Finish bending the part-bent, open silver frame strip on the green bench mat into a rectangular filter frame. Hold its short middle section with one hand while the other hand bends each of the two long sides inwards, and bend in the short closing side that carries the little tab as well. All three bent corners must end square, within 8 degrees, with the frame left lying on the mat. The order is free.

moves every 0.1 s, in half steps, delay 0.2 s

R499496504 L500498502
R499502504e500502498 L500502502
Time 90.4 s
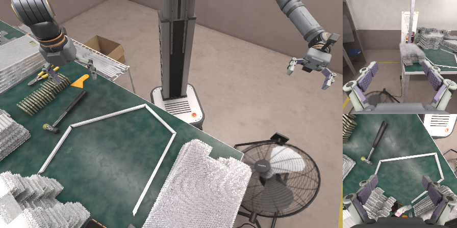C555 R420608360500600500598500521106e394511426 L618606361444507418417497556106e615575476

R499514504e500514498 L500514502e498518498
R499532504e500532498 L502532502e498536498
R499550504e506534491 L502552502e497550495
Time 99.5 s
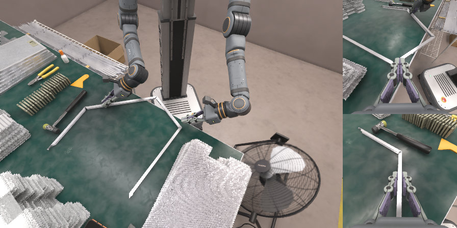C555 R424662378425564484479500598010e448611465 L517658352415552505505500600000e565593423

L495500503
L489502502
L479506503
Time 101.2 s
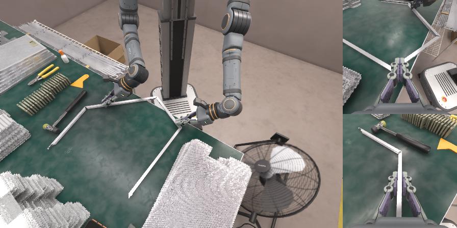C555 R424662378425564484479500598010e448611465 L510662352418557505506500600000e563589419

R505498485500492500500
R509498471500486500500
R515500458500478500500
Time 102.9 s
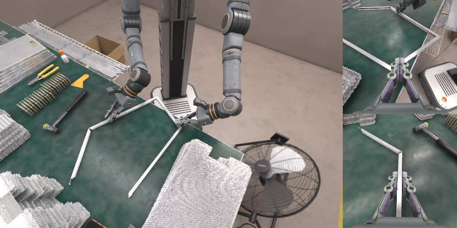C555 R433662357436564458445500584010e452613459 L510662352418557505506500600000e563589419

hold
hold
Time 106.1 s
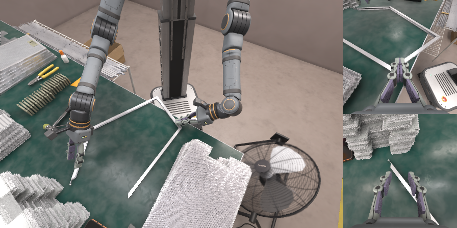C555 R410658304473579444424518562044e434596414 L510662352418557505506500600000e562590419

R517516495500496500500
R531510499500494500500
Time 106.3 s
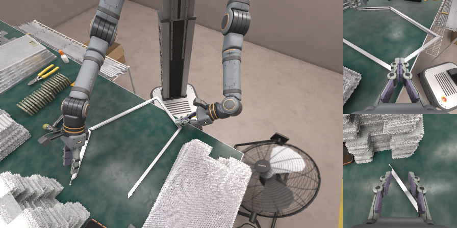C555 R409660302476579443423520561044e435595412 L510662352418557505506500600000e562590419

R544502501500490500500
R556500503500484500500
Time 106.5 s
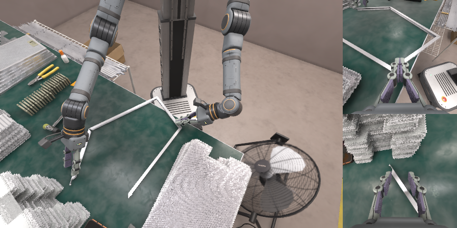C555 R410661301476579443423520560044e436595411 L510662352418557505506500600000e563590419

R564500506500476500500
R569502511500470500500
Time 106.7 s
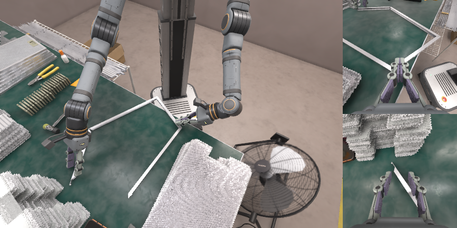C555 R413661301478579442421520558044e437596413 L510662352418557505506500600000e563590419

R570502515500466498500
R572502520500464498500
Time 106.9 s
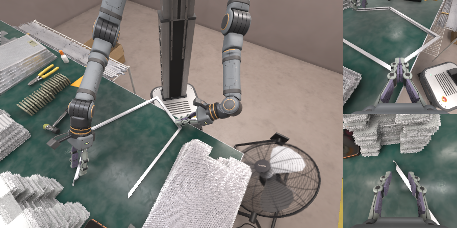C555 R418661302481578441417520553044e437598415 L510662352418557505506500600000e562590419

R569502523500464498500
R565502525500466500500
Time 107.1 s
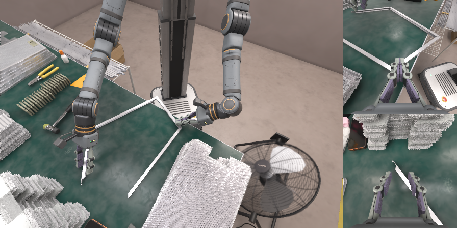C555 R423661303487578439413520545044e436599417 L510662352418557505506500600000e562590419

R557502525500470500500
R549504524502474498500
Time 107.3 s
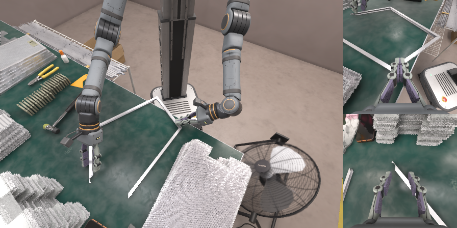C555 R429661305493578438409520536045e436601420 L510662352418557505506500600000e562590419

R536504518502482498500
R526506514502488498500
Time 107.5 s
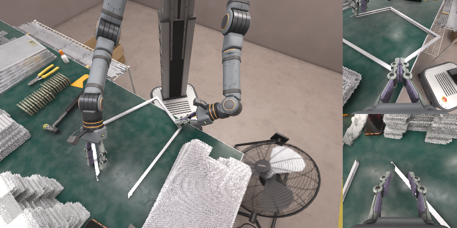C555 R433661307497578438406519529045e435601422 L510662352418557505506500600000e562590419

hold
R509506506503496496500
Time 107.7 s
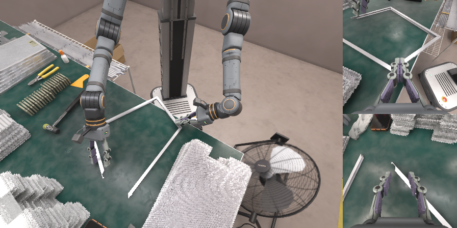C555 R435661308500578438405519524045e435602423 L510662352418557505506500600000e562590419

hold
hold
